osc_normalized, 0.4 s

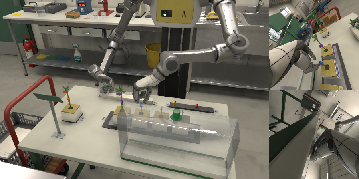R 452 -352 36, 97 18 -14, -17 98 5, 0, tips 18 43 123, 19 59 124, 6 47 80, -11 43 71. L 662 -75 161, 8 -8 -99, -42 90 -11, 9, tips 16 -33 134, 17 -67 136, 7 -47 76, -11 -45 67. Base. Camera 1500 142 776, -81 -24 -54, -27 96 -3

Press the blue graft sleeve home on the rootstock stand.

[0.000, 0.001, 0.125, 0.000, 0.000, 0.000, 1.00, -0.005, 0.004, -0.004, -0.003, 0.005, -0.002, 0.005, -0.005, -0.027, 0.000, 0.000, -0.023, -0.032, -0.086, -0.024, 0.000, 0.000, 0.000, 0.86, 0.000, 0.000, 0.000, 0.000, 0.000, 0.000, 0.002, 0.004, 0.017, 0.000, 0.002, 0.009, 0.000, 0.000, 0.000]
